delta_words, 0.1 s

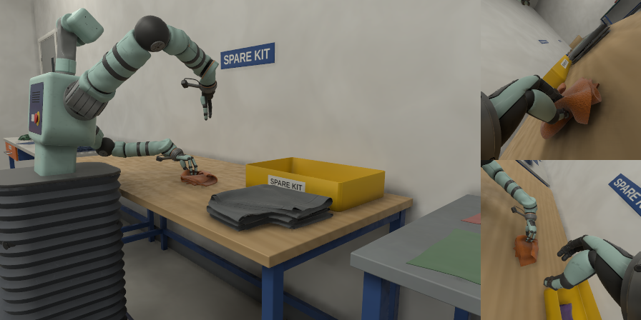R -127 48 1339, 0 100 9, 1 -9 100, 47, tips 13 10 105, 18 69 105, 4 69 105. L -221 316 1566, 39 88 -28, -74 48 47, 1, tips 7 -28 104, 18 -39 104, 2 -44 108. Base. Camera 349, 0 16 99, 100 0 0

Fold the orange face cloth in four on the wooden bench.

R right 0 close 1t500500500i500500500m500500500 L left 2 down 1 away 1 close 1t509467484i496521487m502517490 B500500500
